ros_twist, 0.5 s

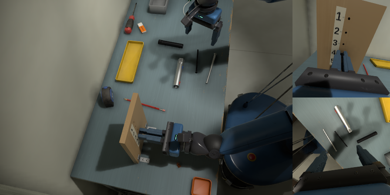R 457 -34 162, 2 1 -100, 94 -34 1, 94. L 566 358 110, 100 7 -1, 7 -100 0, 9. Base. Camera 404 570 836, 23 -41 -88, -95 -28 -12

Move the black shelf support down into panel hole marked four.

right_twist: {linear: {x: 0.000, y: 0.000, z: 0.000}, angular: {x: 0.00, y: 0.00, z: 0.00}}
right_gripper: {position: 0.094}
left_twist: {linear: {x: -0.010, y: -0.001, z: 0.000}, angular: {x: 0.00, y: 0.00, z: 0.00}}
left_gripper: {position: 0.022}
cmd_vel: {linear: {x: 0.001, y: 0.000}, angular: {z: -0.002}}
